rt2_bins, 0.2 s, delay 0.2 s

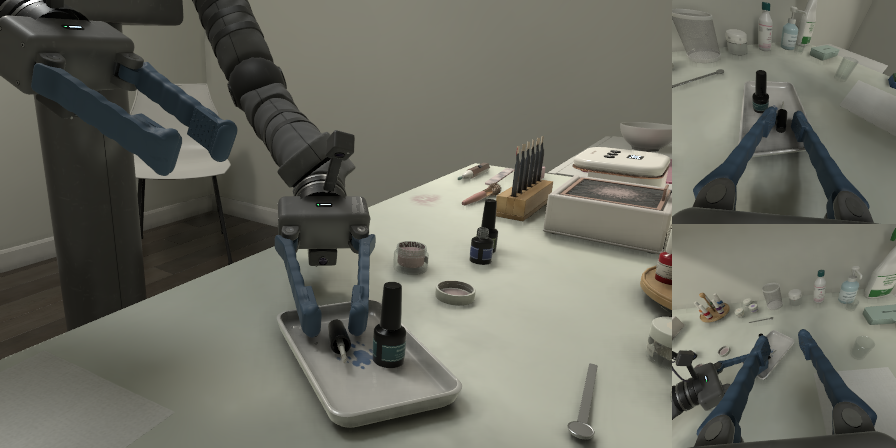R 561 -337 193, 91 1 -41, 1 -100 0, 46. L 639 -244 26, 54 -77 -34, -82 -57 0, 25. Camera 857 -649 264, -45 84 -31, 88 48 2

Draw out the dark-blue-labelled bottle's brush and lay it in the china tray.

0 128 128 128 128 128 128 161 125 132 144 128 128 125 195
